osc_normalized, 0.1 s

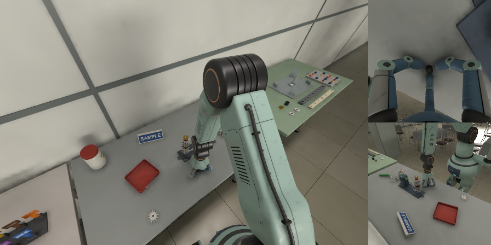R 362 -13 -2, -1 0 -100, 53 -85 0, 29, tips 0 -24 132, 19 11 132, -19 11 132. Base. Camera 46 182 755, 65 -24 -73, -35 -94 0

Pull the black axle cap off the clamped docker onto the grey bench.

[0.000, 0.000, 0.000, 0.000, 0.000, 0.000, 0.64, 0.000, 0.021, -0.009, -0.023, -0.015, -0.003, 0.024, -0.015, -0.003, 0.000, 0.000, 0.000]
